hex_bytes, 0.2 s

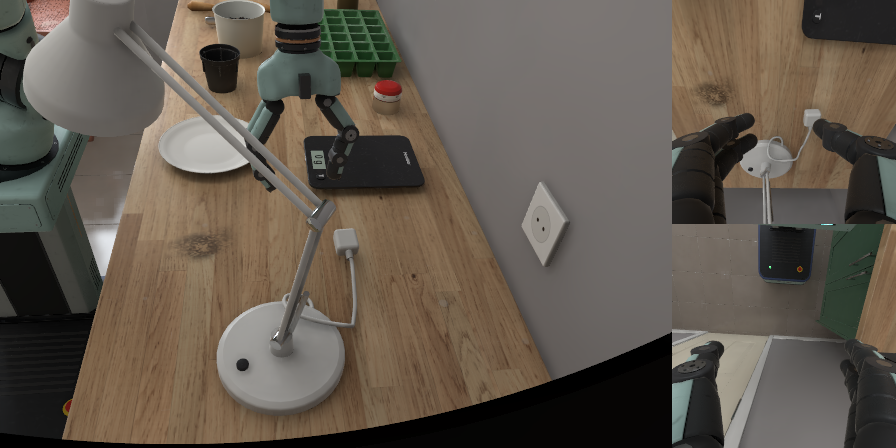R -644 249 304, 0 100 0, 99 0 12, 152, tips 0 -92 177, 15 90 178, -15 90 178. L -19 479 644, 6 98 -20, 97 -1 24, 75, tips 0 50 176, 15 -48 178, -15 -48 178. Camera 620, 5 67 74, 100 -7 0

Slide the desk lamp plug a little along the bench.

8008008008008008000008008008008008008008008008008A76C974B8008008007FF800800800800800800800800800
